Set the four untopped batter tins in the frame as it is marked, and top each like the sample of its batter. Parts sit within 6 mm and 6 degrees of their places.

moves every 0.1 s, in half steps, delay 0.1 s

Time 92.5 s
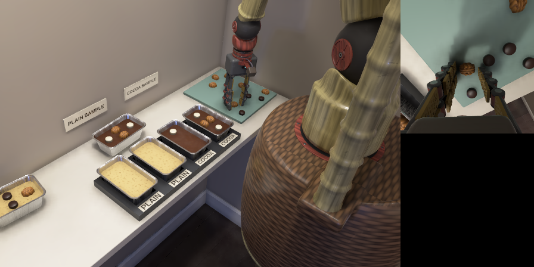C539 R540689529500600500594500535040e554524487

hold
hold
hold
hold
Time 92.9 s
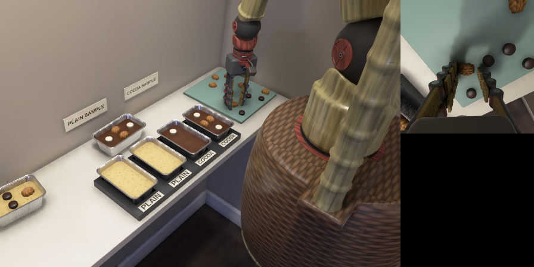C539 R541688529500600499594500535034e554524487

hold
hold
R500482497
R499464496
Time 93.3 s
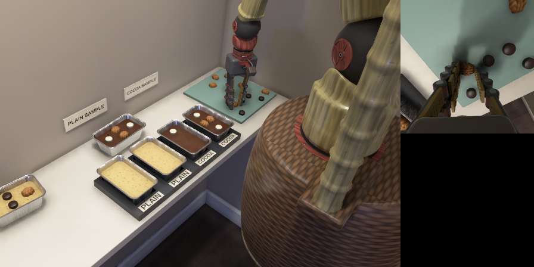C539 R541688529500600499594500535028e554524487

R492440489503504500500
R483428471500510500500
R461438443500528500500
R440460416500546500500
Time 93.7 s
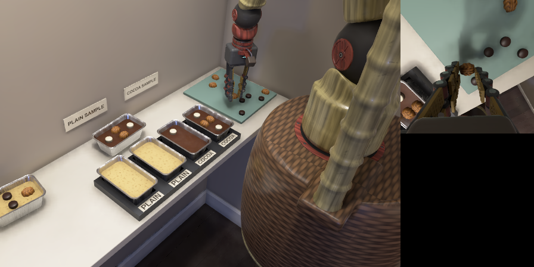C539 R538676526500600500596500530028e554515481

R426480399500556500500
R422486397499556501500
R424494396499556501500
R424498396499556501500
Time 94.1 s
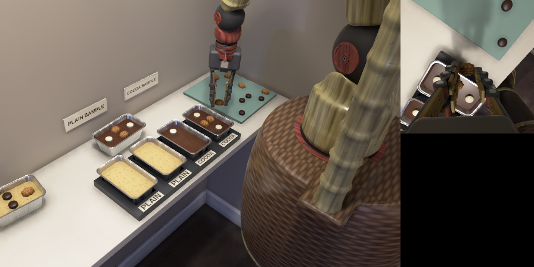C539 R523672505500600501600500491028e544507470

R424502396499556501500
R426504399497554503500
R436506411497548503500
R447504426499540501500
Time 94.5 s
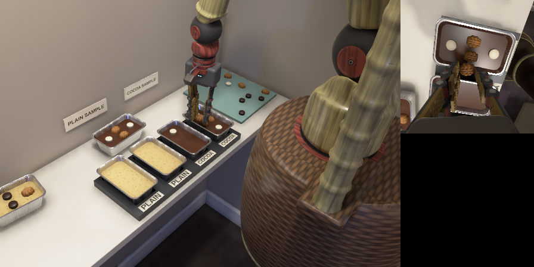C539 R507673485501600501588500453028e533505458

R461502446499530501500
R474500464500520503500
R489500483499510504500
R497498494499504501500
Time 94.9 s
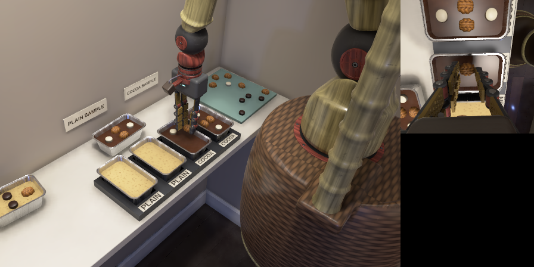C539 R499674474501600501578500437028e526506451

R503498500
hold
R503498500499500501500
R503506500499502501500
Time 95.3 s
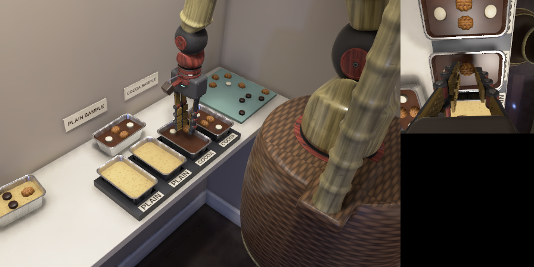C539 R499674474500600500577500436028e525506451

R503514500
R503522500500502500500
R501524501
R503520500
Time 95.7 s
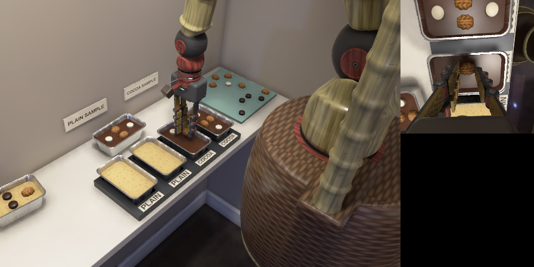C539 R499678474500600500576500435028e524508453

R501510499501500501506
R501502499
hold
R503498500
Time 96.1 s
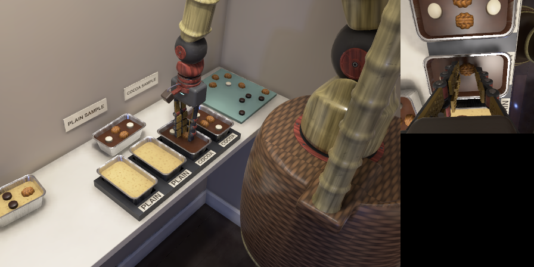C539 R499681474500600500576500435028e523511454

hold
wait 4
R503496500
R504496501
hold
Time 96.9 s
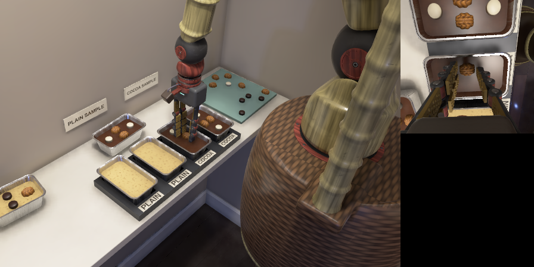C539 R499681474500600500576500435034e523511454

hold
hold
R503480500
R504460501
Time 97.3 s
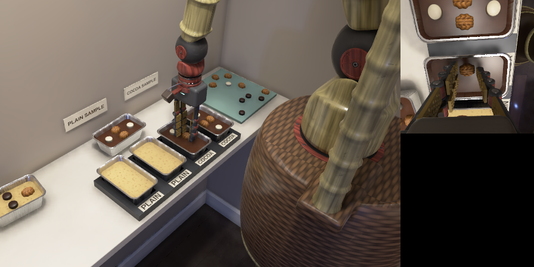C539 R499681474500600500576500435034e523511454

R507438513500496500500
R517434529500488500500
R530454565500472500500
R544486600499454499500
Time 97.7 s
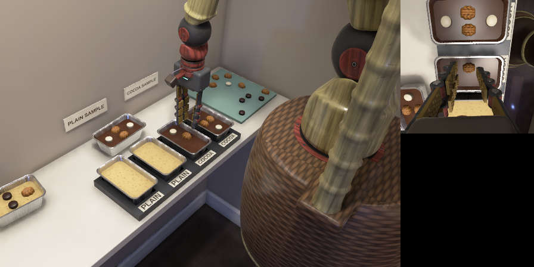C539 R501669478499600501580501440034e529503451

R549506619499446499500
R551510624501444499500
R554510621501446499500
R555510617501446499500
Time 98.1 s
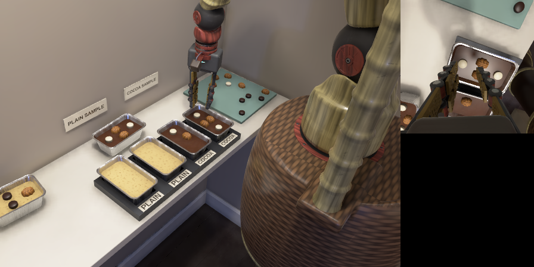C539 R511670503499600499597500474034e536505463

R552510617501446499500
R552514617503444500500
R551520618504444499500
R549524617504446499500
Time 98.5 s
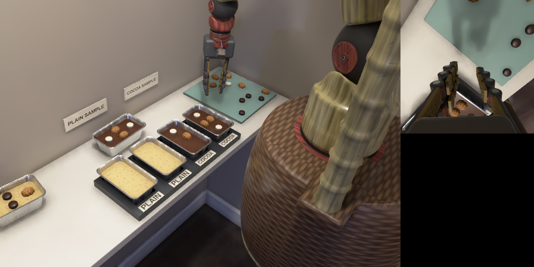C539 R522673528499600499599501514034e544512477

R548524615501448499500
R547524611501448499500
R543522598503454500500
R536516580504462499500
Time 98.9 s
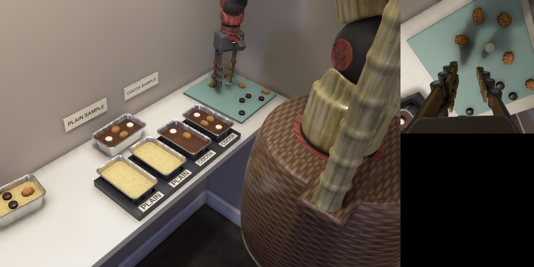C539 R532679552500600499587501549034e551524490

R526510558504472499500
R515506538503480500500
R508502517503490500500
hold
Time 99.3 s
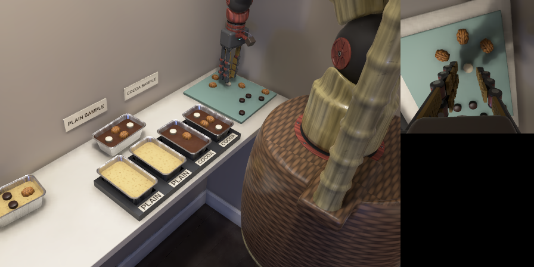C539 R536682564499600499576501565034e554532497

R500496497501500499500
hold
hold
hold
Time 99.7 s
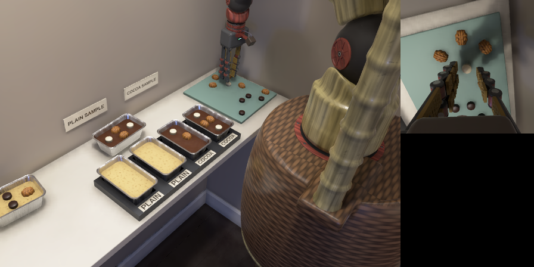C539 R537682564500600500576500565034e554532497

hold
R499496496
hold
R499496496
hold
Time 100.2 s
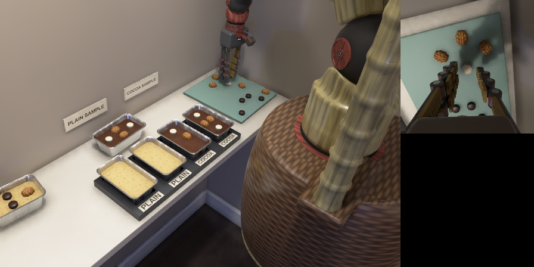C539 R536682564500600500576500565034e554532497

hold
R500504497
R500514497
R500524497
R501526499
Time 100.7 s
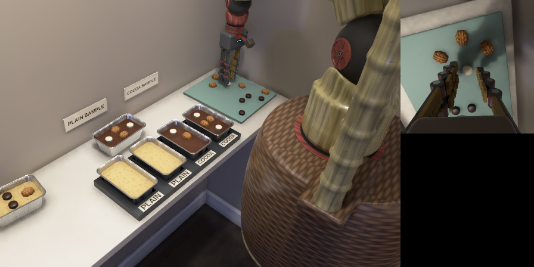C539 R536684564500600500576500565034e554533498

R501520496
R501510496
hold
hold
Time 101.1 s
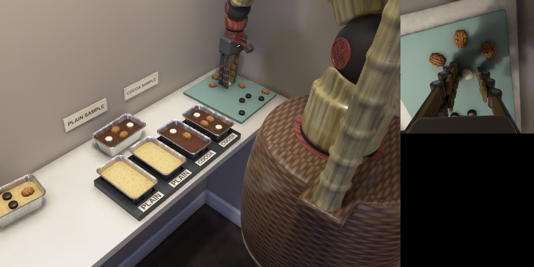C539 R536689564500600500576500565034e554537499

R500496497500500500484
hold
hold
hold
hold
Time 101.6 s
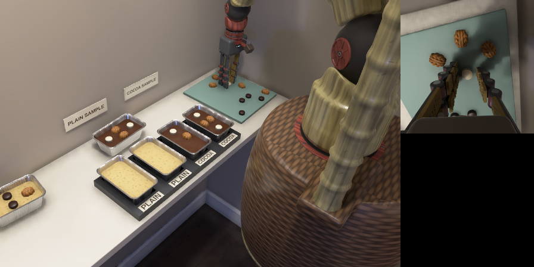C539 R536689564500600500576500565032e554537499

hold
hold
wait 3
R500480497
R500462494
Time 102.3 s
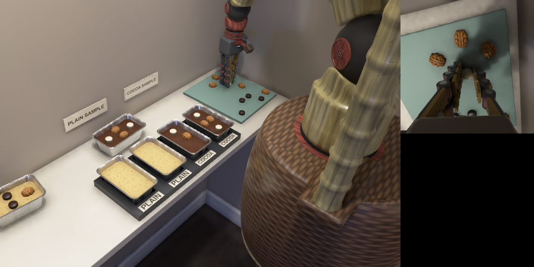C539 R536689564500600500576500565020e554537499

R496436482
R489426457
R476438420
R466466388
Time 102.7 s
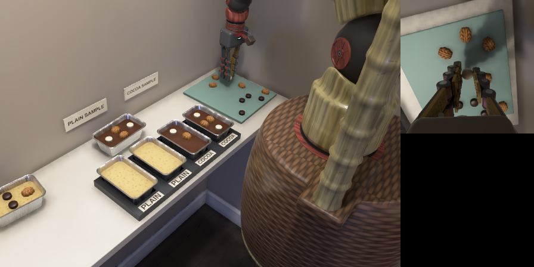C539 R535678560500600500576500565020e554527494

R461484371
R458486371
R459488369
R462490369
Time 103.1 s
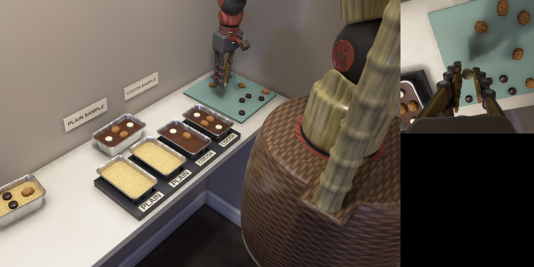C539 R527673536500600501576499565020e548515482

R462492369499500501500
R462496369
R459500369
R459502369
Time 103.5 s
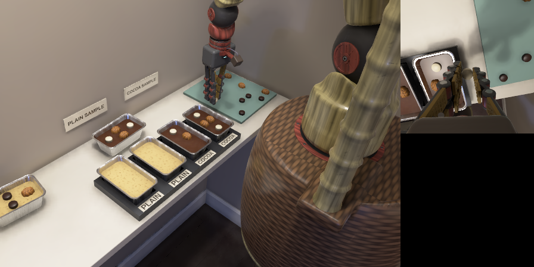C539 R519672509500600501576499565020e542507469

R461504371
R462506375
R466504388
R472502405
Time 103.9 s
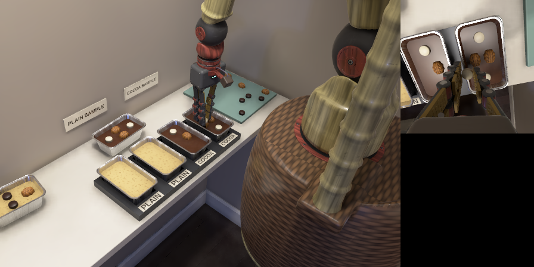C539 R511673482500600501576499565020e533504456

R478502432
R486502455
R495500477
hold
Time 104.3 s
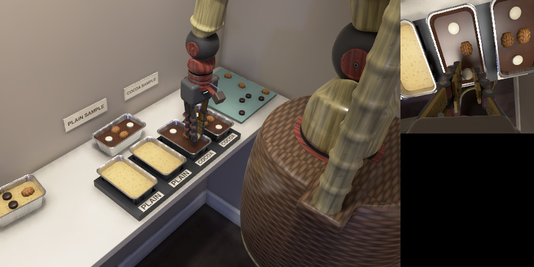C539 R506674467501600501576499565020e527504448

hold
hold
hold
hold
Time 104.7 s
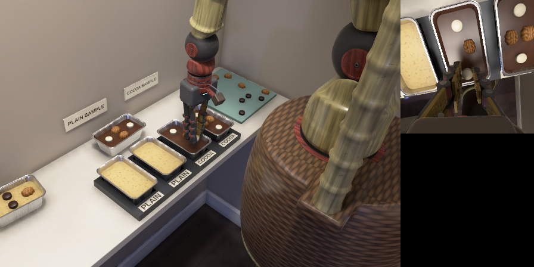C539 R505674466500600500576500565020e527504448

hold
R503498503
hold
hold
hold
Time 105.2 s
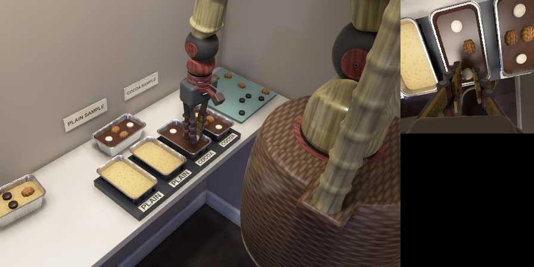C539 R505674466500600500576500565020e527504448

R504506499
R504514499
R503524500
R501526501
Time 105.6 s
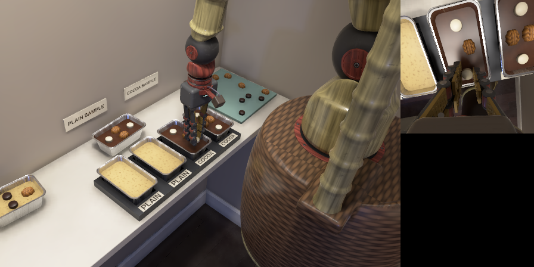C539 R506676466500600500576500565020e526505449

R503522500
R503510500501500501506
R504502499
hold
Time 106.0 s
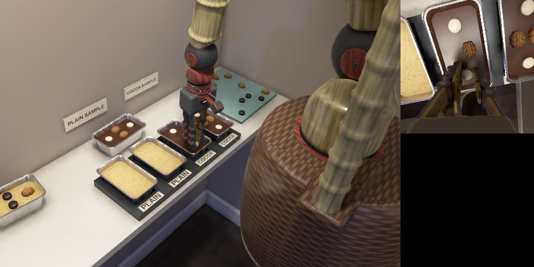C539 R506681466500600500576500565020e524509451

hold
hold
hold
hold
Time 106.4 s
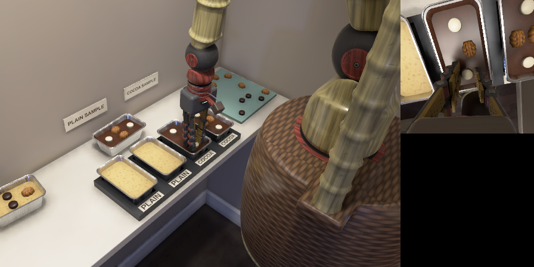C539 R506681466500600501576500565026e524509451

hold
R503480500
R503460503
R505438514
R509432533499504499514
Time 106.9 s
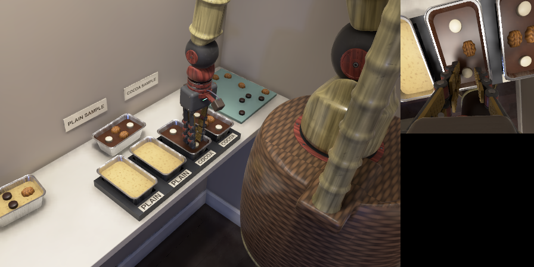C539 R506677466500600501576500565027e526506449

R515454572499510499500
R520486606500516500500
R524504625500516500500
R524508628500516500500
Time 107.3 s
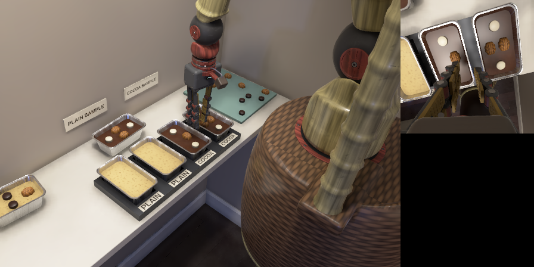C539 R508668479500600500580500560027e533501453

R527508625500518500500
R527506622501518499500
R525506621501518499500
R524510622503516500500
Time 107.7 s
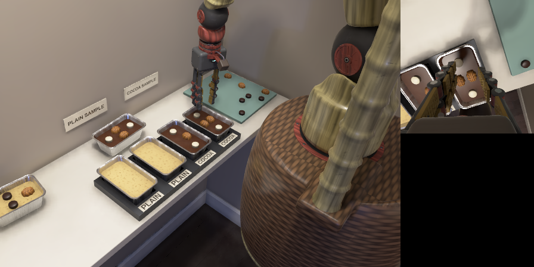C539 R513670506500600499587501550041e539507467

R524516622503516500500
R522522621503516500500
R523526618501516499500
R521528613501516499500
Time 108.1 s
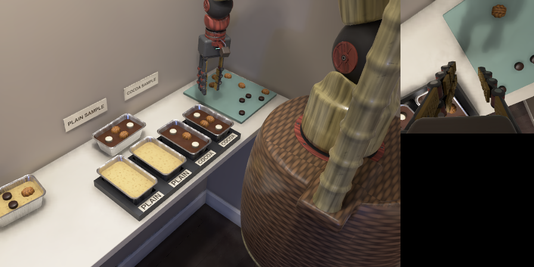C539 R518674531499600499592501539041e543516480

R517526601504516499500
R516522582504512499500
R512514561503508500500
R508508543503506500500
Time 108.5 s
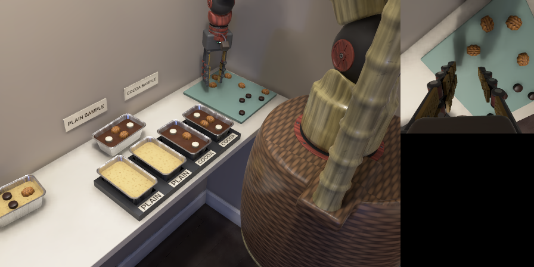C539 R521680553500600499596500529041e545528492

R504504521503504500500
hold
hold
hold
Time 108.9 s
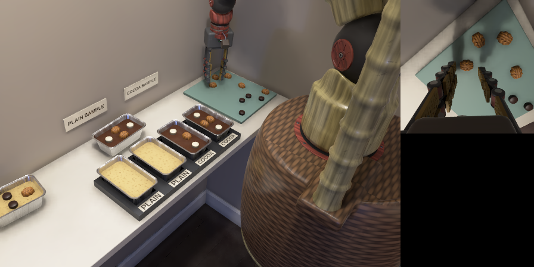C539 R523682559500600500597500526041e546532494

hold
hold
R500496494
R499496493
hold
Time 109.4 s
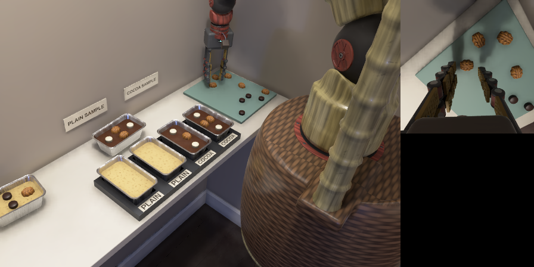C539 R523682559500600500597500526041e546532494

hold
hold
R501504499
R501514499500498500500
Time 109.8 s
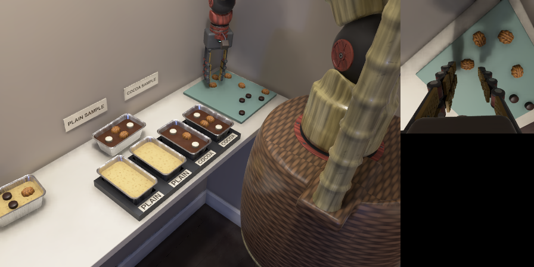C539 R522682558500600500597500526041e546532494

R501524499
R500526500
R500518497
R501510496
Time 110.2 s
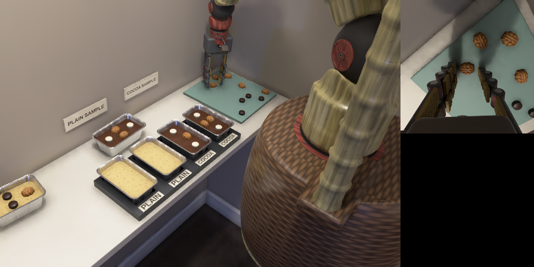C539 R522688559500600500596500527041e546536496

R500500497
hold
R500496497500500500486
R500496497
hold
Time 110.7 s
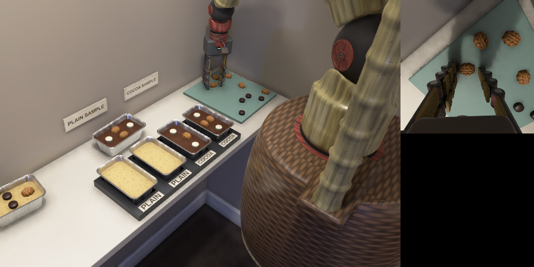C539 R523689559500600500596500527041e546537496

hold
hold
hold
hold
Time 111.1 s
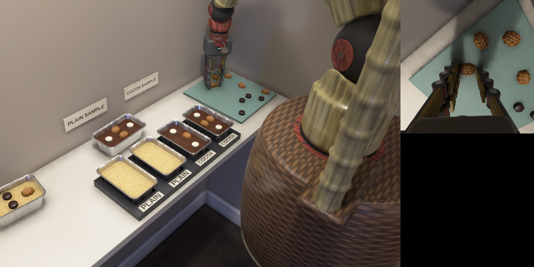C539 R522689559500600500596500527029e545537496

hold
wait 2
R500480497
R500462494
R497438486501494501500
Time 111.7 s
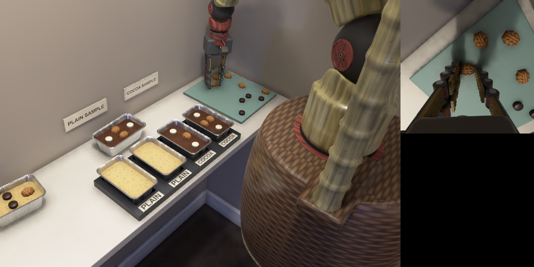C539 R522687559500600500596500527028e546536496

R493430467500484500500
R484440443500464500500
R477464419500442500500
R473482403499432499500
